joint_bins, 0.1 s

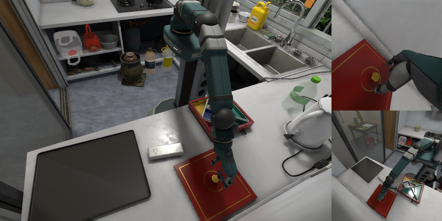R joints -72 74 50 18 -13, 290 732 850, 14 -2 -99, 13 99 0, 51, tips 15 3 125, 17 92 126, 5 46 96. Torso joints 680. Base. Camera 613 839 1494, -33 -57 -76, -89 45 5

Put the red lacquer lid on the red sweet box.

128 128 128 128 128 255 128 128 128 128 128 128 128 130 128 128 128 128 128
